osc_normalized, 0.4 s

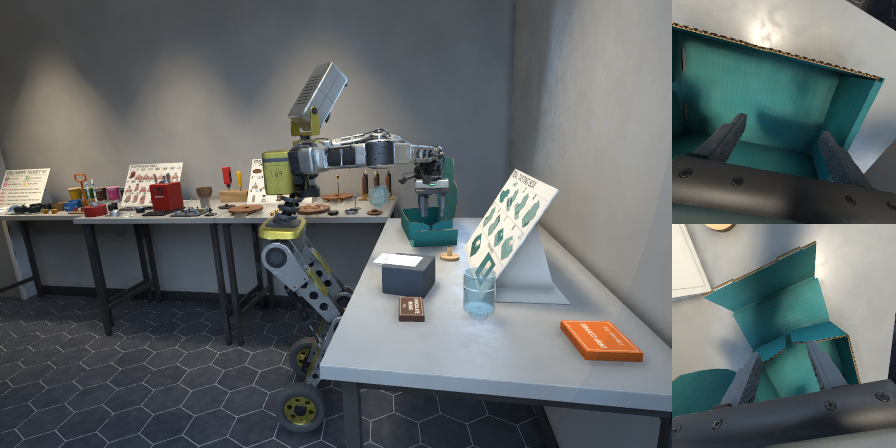R 495 -168 107, 1 1 -100, -99 16 0, 55. L 493 10 78, 1 1 -100, 0 100 1, 88. Base. Camera 221 -1571 418, -5 97 -23, 100 4 -6

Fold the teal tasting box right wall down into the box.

[-0.009, -0.163, 0.018, -0.007, 0.007, -0.456, 0.22, 0.005, -0.046, -0.324, -0.002, 0.013, -0.004, -0.60, 0.000, 0.000, 0.000]
